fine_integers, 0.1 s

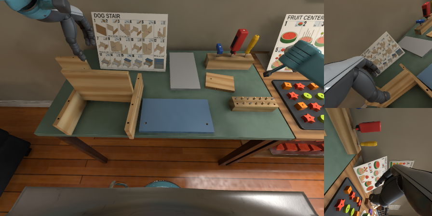R 598 -548 1011, 4 -72 -69, 95 -18 25, 14, tips 15 25 124, 15 65 126, 6 44 74. L 494 230 1143, 1 -1 -100, -100 1 -1, 58, tips 15 -10 124, 21 -83 125, 4 -83 125. Base. Camera 133 1 1367, 56 1 -83, 2 -100 0
59764,-54821,101054,19285,14378,-5647,1417,1531,2517,12389,1538,6516,12556,612,4353,7417,49360,23037,114277,-22056,22357,-313,5842,1520,-956,12404,2099,-8277,12519,356,-8319,12490,0,0,0

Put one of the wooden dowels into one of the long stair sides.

58270,-54176,99787,21058,14206,-4904,672,1533,2836,12398,1534,6130,12454,610,4357,7367,49359,23035,114278,-22056,22354,-312,5843,1530,-984,12404,2157,-8275,12511,360,-8324,12485,-1,0,0
